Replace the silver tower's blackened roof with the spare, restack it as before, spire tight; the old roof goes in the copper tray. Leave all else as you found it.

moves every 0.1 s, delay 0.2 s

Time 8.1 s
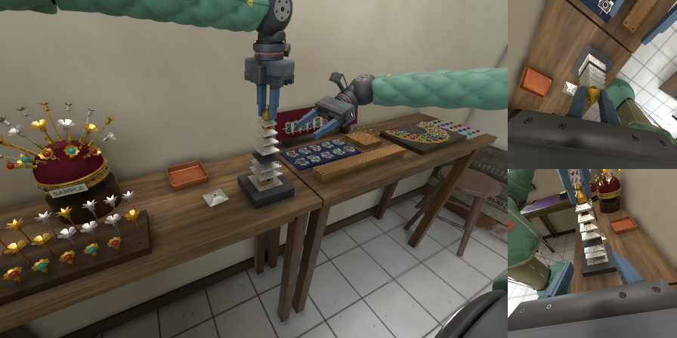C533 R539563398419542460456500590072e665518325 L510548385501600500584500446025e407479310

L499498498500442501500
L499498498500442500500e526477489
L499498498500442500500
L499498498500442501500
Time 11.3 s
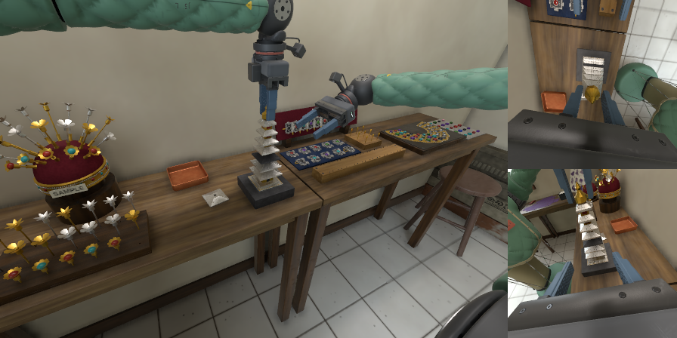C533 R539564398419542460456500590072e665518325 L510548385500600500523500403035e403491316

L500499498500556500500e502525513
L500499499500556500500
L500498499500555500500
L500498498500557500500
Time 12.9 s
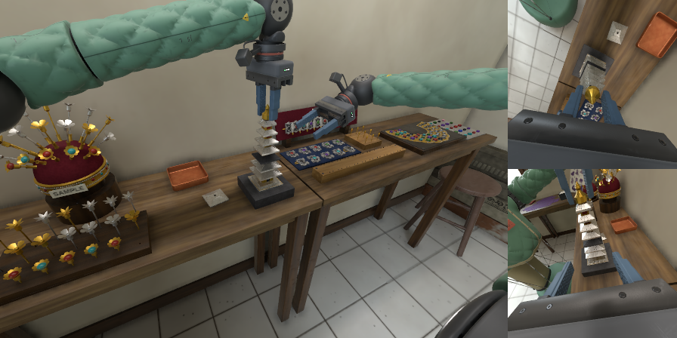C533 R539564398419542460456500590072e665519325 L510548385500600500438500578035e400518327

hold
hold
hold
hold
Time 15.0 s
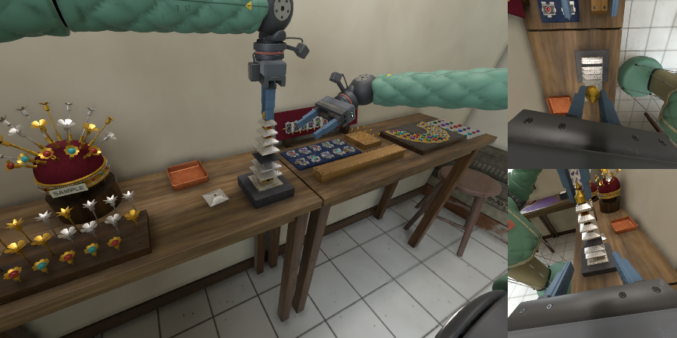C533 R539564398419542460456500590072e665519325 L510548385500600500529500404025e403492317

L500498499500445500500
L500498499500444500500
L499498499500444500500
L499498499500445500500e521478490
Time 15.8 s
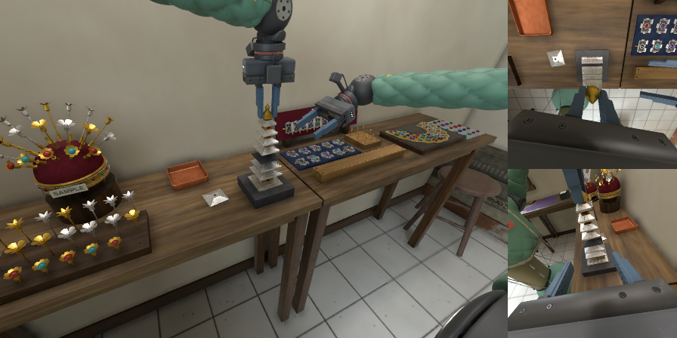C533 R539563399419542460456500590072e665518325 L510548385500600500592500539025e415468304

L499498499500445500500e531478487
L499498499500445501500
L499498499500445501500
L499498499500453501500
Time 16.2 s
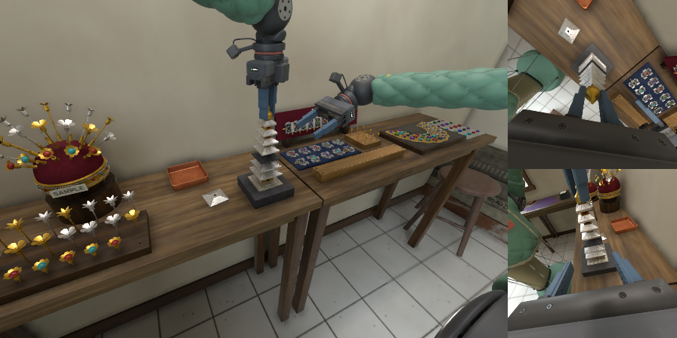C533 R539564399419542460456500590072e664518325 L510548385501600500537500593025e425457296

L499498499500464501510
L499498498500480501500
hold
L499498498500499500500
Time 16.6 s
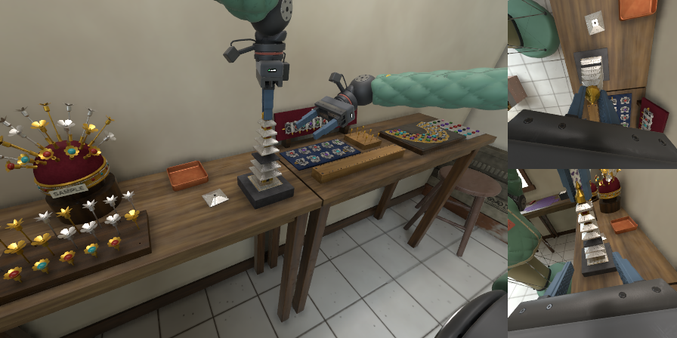C533 R538564399419542460456500590072e664518326 L510548385500600500486500599025e433451291

L499498499500504500500
L499498498500522500500
L499498498500542500500
L499499499500553500500
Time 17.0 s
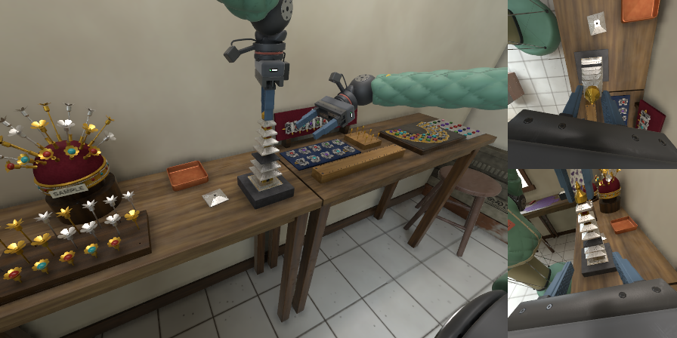C533 R538564399419542460456500590072e664518325 L510547385500600500497500600035e431452292

L499499499500556500500
L500499499500557500500e478531525
L500499498500556500500
L500499498500556499500
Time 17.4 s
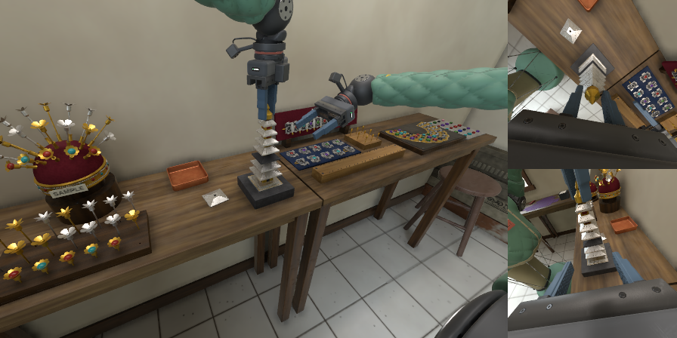C533 R539564399419542460456500590072e665518325 L510547385500600500567500574035e420462300

L500498498500556499500
L499499499500555500500e487531522
L499499498500556500500
L500499498500555500500
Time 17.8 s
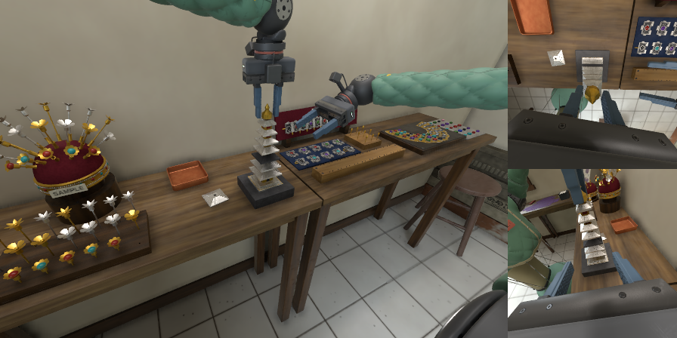C533 R539564399419542460456500590072e665518325 L510547385500600500600500504035e411473307

L500499498500555500500e493531519
L500499499500556500500
L499498498500556500500
L499498498500555500500e496529516
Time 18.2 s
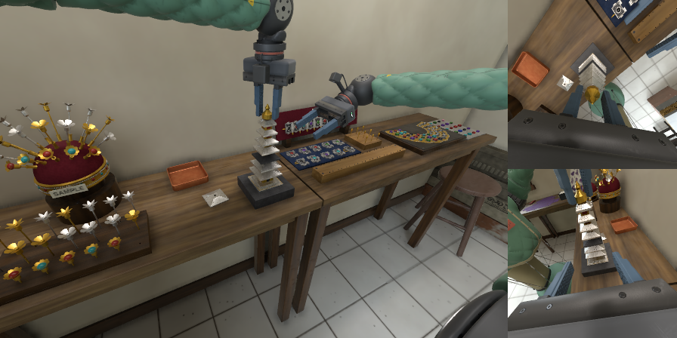C533 R539564398419542460456500590072e665518325 L510548385500600500579500439035e406481312

L500499498500557500500
L500499499500557500500e500527515
L500499499500556500500
L500498499500556500500
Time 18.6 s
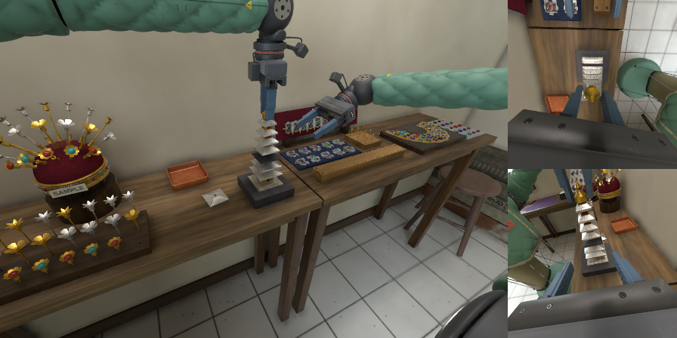C533 R539563398419542460456500590072e665518325 L510547385500600500503500400035e402494318

L500499498500556500500
L499499498500557500500e502525512
L499499498500556500500
L500498498500555500500
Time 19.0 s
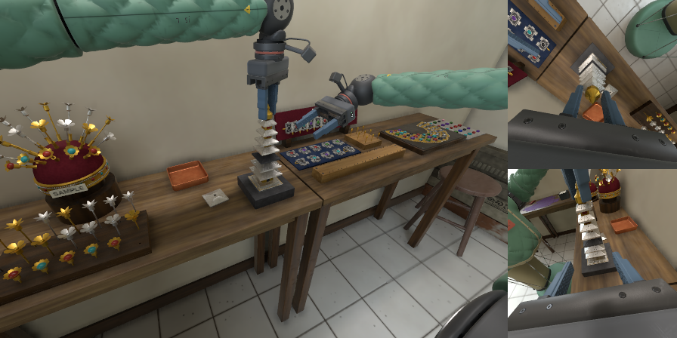C533 R539564398419542460456500590072e665518325 L510547385500600501430500428035e400503322

L500499498500556500500
L500499499500555500500e506520510
L499499499500555500500
L499498498500556500500
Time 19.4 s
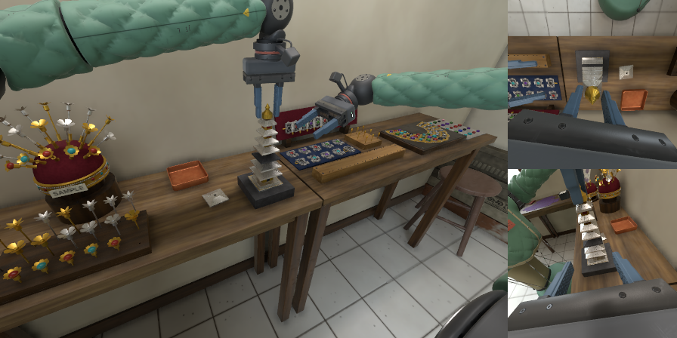C533 R539563398419542460456500590072e665518325 L510547385500600500400500498035e400511325

L499499498500555500500
L500498498500546501500
L500499499500535501500
L500498499500520500500
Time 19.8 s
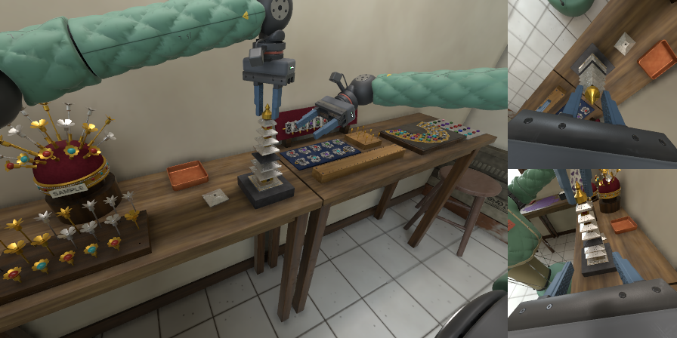C533 R539564398419542460456500590072e665518325 L510548385500600500425500566035e400518327

hold
hold
L499499498500500500465
hold
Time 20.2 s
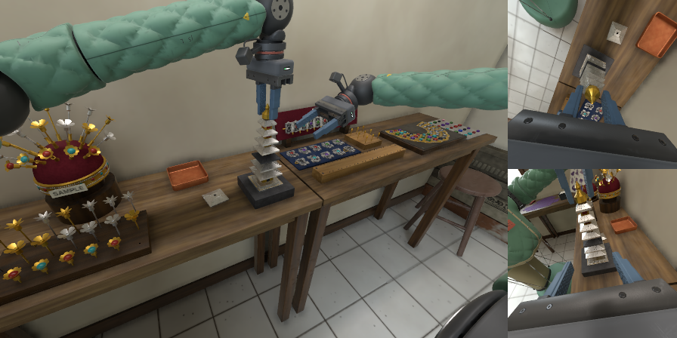C533 R539563398419542460456500590072e665518325 L510547385500600500438500578035e400519327

hold
hold
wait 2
L500498498500478500500e503494499
L500498498500456500500
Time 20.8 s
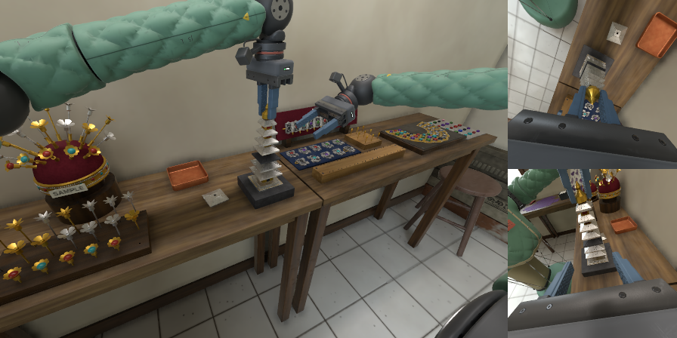C533 R539564398419542460456500590072e665518325 L510547385500600500438500579025e400519327

L500498498501445500500
L499498499500444500500
L499498499500445500500
L499498499500444500500e505484496
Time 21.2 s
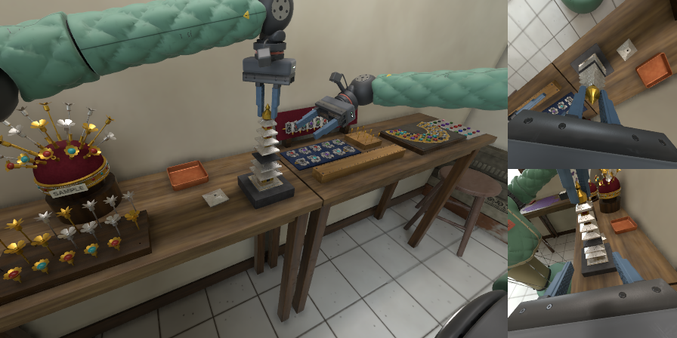C533 R539564398419542460456500590072e665519325 L510547385500600500405500531025e400514326

L499498499500444500500
L499498499500445501500
L499498499500445501500
L499498498500444501500e508482495
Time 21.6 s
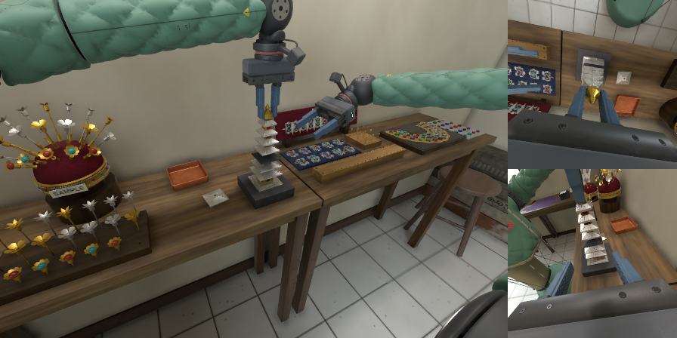C533 R539564398419542460456500590072e665519325 L510547385500600500416500445025e400506323

L499498498500445500500
L499498498500445501500
L499498498500444501500
L499498498500444501500e512479493
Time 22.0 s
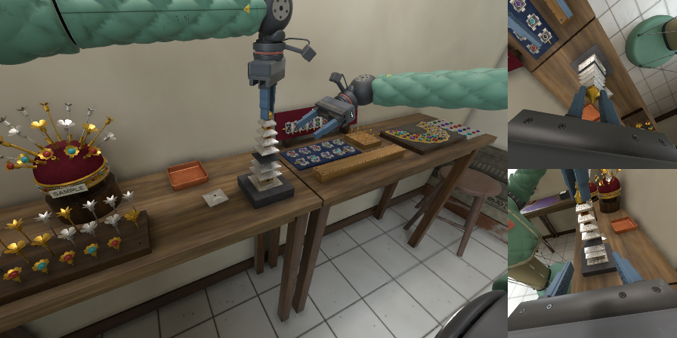C533 R539564398419542460456500590072e665518325 L510547385501600500470500405025e401499320

L499498498500443500500
L499498498500443500500
L499498498500445501500
L499498498500445501500e517478492
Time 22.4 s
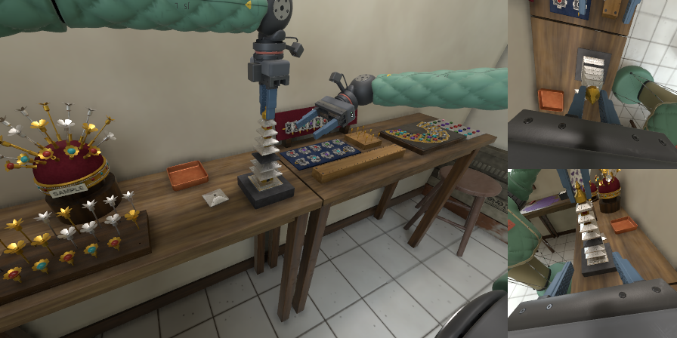C533 R539564398419542460456500590072e665518325 L510547385501600500556500417025e403488315

L499498498500444501500
L499498498500444500500
L499498498500444500500e521477490
L499498498500443501500
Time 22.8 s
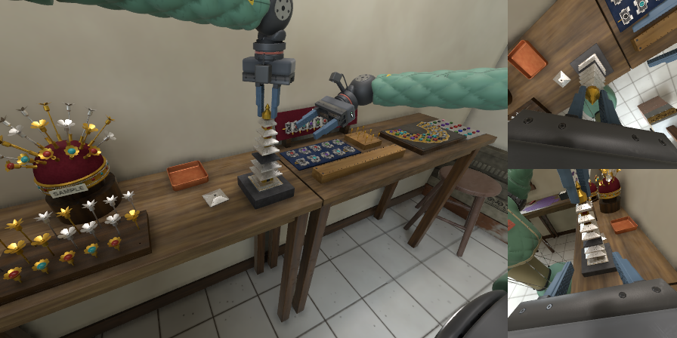C533 R539564398419542460456500590072e665518325 L510547385501600500598499480025e408478310

L499498498500444501500
L499498498500445501500
L499498498500445501500
L499498498500445501500e531479488
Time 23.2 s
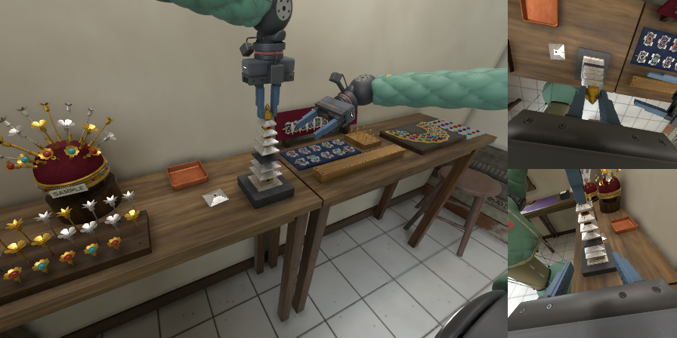C533 R539564398419542460456500590072e665518325 L510547385500600500582500557025e415466303

L499498498500444500500
L499498498500447500500
L499498498500454501500
L499498498500465501510
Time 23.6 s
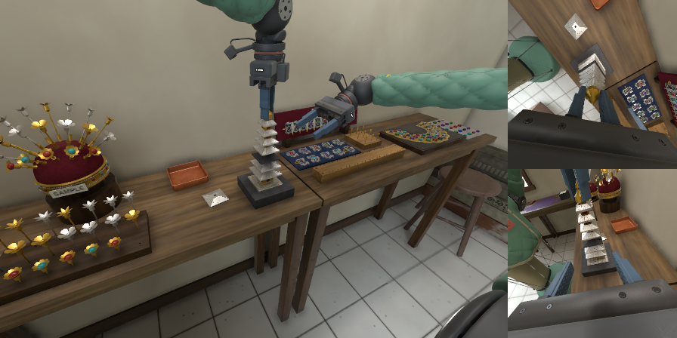C533 R539564399419542460456500590072e664518325 L510547385501600500519499598025e426456295

L499498498500480500500
hold
hold
L500499499500504500500
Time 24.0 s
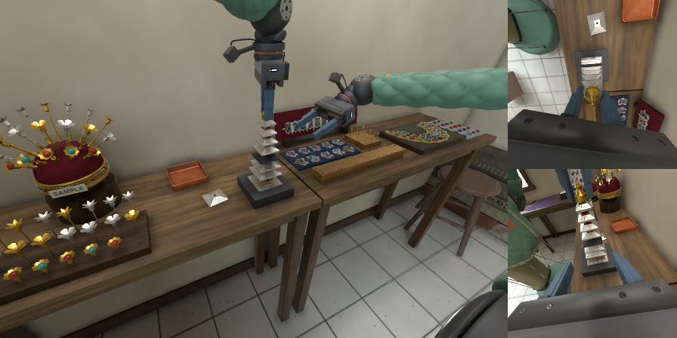C533 R538564399419542460456500590072e664518325 L510547385500600501485499599035e431452292

L501499499500522500500e495514515
L500499499500542500500
L499498498500554500500
L498498499500555500500
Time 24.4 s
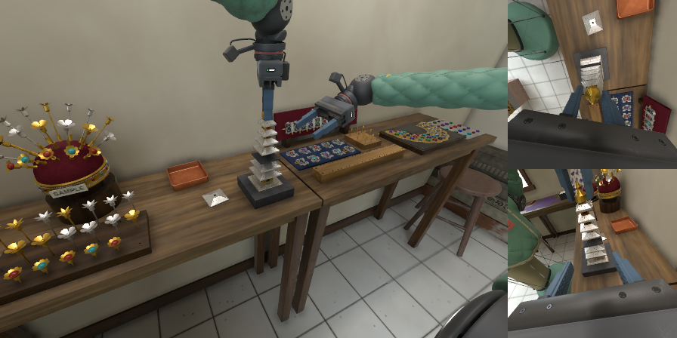C533 R538564399419542460456500590072e664518325 L510547385500600500515500599035e427455295

L499499498500555500500
L500499498500556500500
L500499498500555500500e486530523
L500498499500555500500
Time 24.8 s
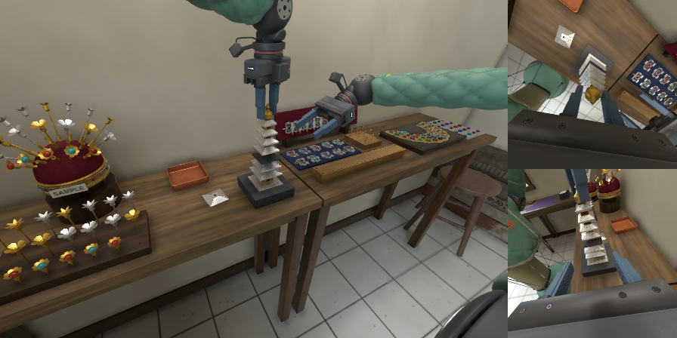C533 R539564399419542460456500590072e665518325 L510547385500600500581500559035e416466303

L500498499500555500500
L499499498500555500500
L499499498500556500500
L499499498500555500500e493529518
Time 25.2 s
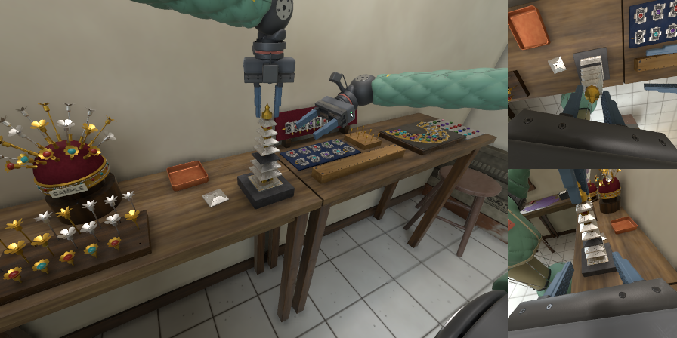C533 R539564398419542460456500590072e664518325 L510547385500600500599500484035e408477309

L500499499500556500500
L500498499500556499500
L500499498500555500500e497529516
L499499498500556500500
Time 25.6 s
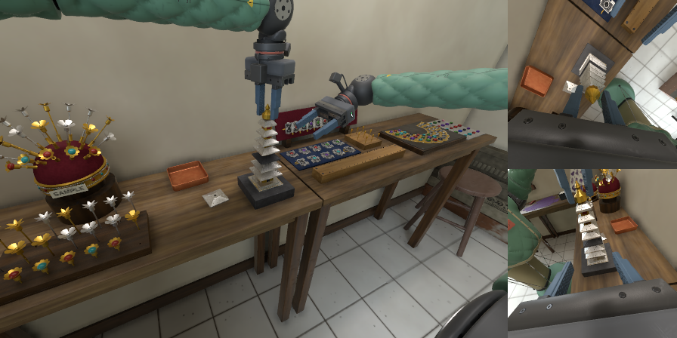C533 R539564398419542460456500590072e665519325 L510547385500600500558500419035e404488315

L500499498500556500500
L500499499500555500500e501527514
L500499499500556500500
L500498498500555500500
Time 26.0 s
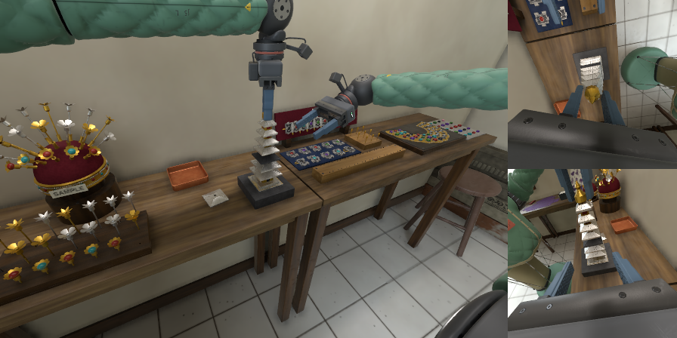C533 R539564398419542460456500590072e665519325 L510547385500600500483500402035e401497319

L499498498500555500500e502523511
L499499498500556500500
L500499498500555500500
L500499499500556500500
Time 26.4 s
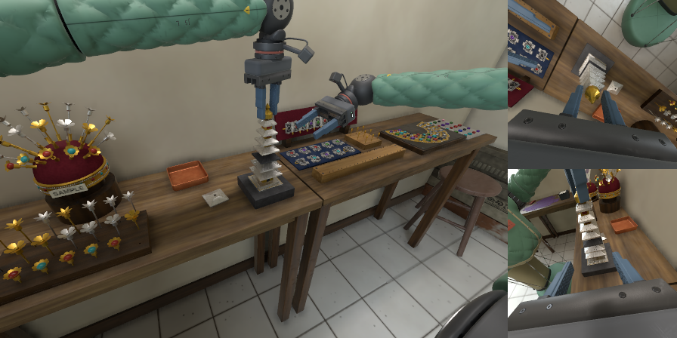C533 R539564398419542460456500590072e665518325 L510547385500600500424500435035e400504322

L500498499500556500500e506521510
L499499498500555500500
L499498498500555500500
L499499498500554500500
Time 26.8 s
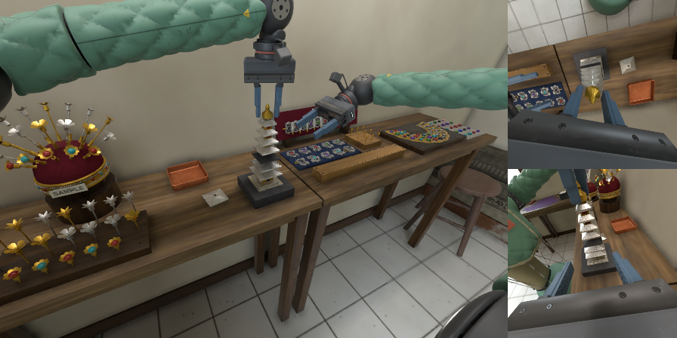C533 R539564398419542460456500590072e665518325 L510547385500600500402500518035e400513325

L500498499500546500500e507513507
L500499499500536500500
L500498498500520500500
hold
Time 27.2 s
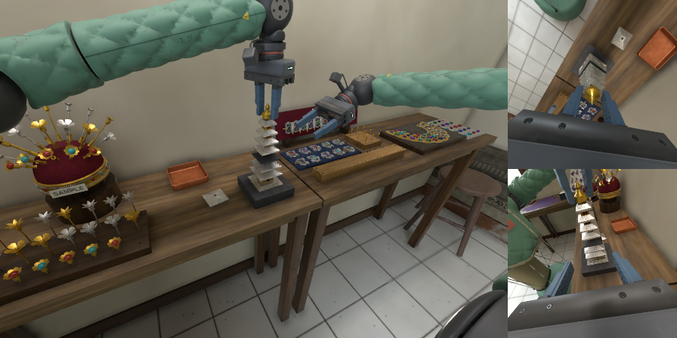C533 R539564398419542460456500590072e665519325 L510547385500600500430500571035e400518327

hold
L499498499500499500465
hold
hold
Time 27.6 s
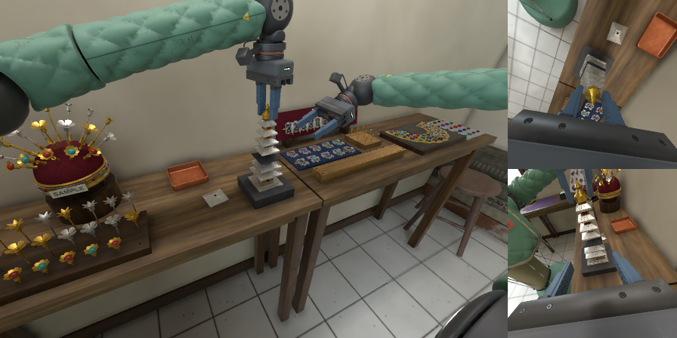C533 R539564398419542460456500590072e665519325 L510548385500600500438500579035e400519327

hold
hold
hold
L500499498501478500500
L500499498501456500500
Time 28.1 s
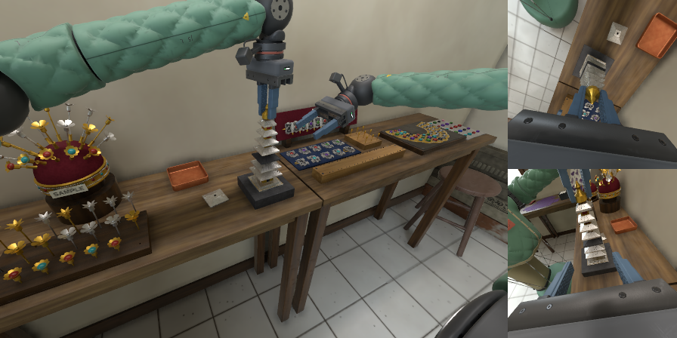C533 R539564398419542460456500590072e665519325 L510547385500600500438500578025e400519327

L500499498500445500500
L499499498500445500500e505486497
L499499498500444500500
L499499498500444500500
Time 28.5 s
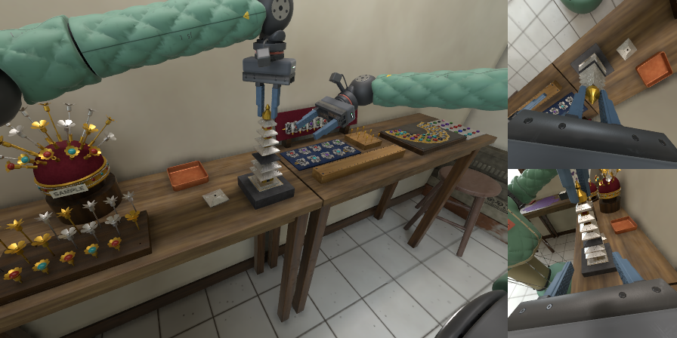C533 R539564398419542460456500590072e665519325 L510547385500600500402500522025e400514326

L499499498500444500500
L499499498500443500500
L500499498500444500500e508483496
L499499498500444500500
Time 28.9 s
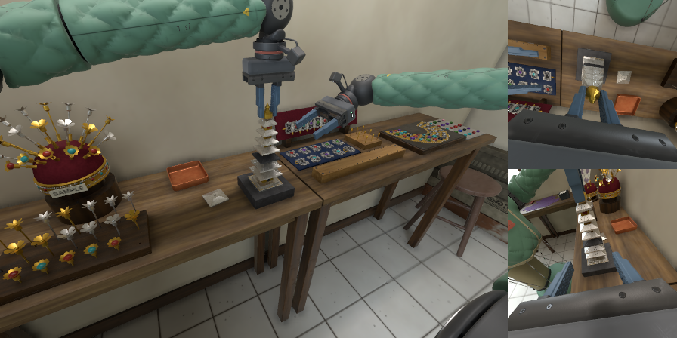C533 R539564398419542460456500590072e665518325 L510547385500600500416500445025e400507323

L499499498500445500500
L499499498500445500500
L499499498500444500500e511481495
L499499498500443500500
